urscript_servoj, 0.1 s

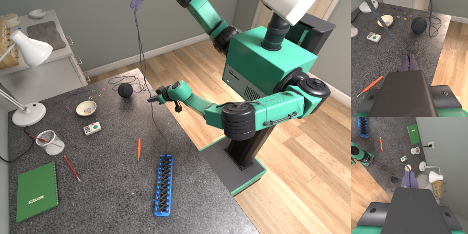R joints 147 51 -85 97 102 -113 -16, 434 -254 591, 60 -9 -80, 69 -44 57, 2. L joints 92 -3 -119 95 31 -31 79, 428 -271 153, 36 -67 -65, -88 -47 0, 2. Torso joints 728. Camera 642 366 829, -31 -55 -78, -87 50 -1
servoj([2.5666, 0.8966, -1.4870, 1.6961, 1.7767, -1.9640, -0.2839]) # right
rq_move(250) # right
servoj([1.6102, -0.0468, -2.0694, 1.6514, 0.5415, -0.5345, 1.3761]) # left
rq_move(249) # left
set_torso([0.728])

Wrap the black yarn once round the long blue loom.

rq_move(255) # right
rq_move(255) # left
